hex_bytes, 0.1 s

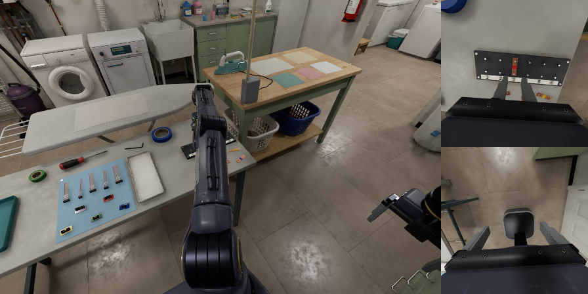R 401 458 168, 0 100 0, 47 0 -88, 110. L -81 653 776, -3 100 2, 88 2 47, 28. Camera 757, 0 70 71, 100 0 0

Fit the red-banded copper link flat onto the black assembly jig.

done
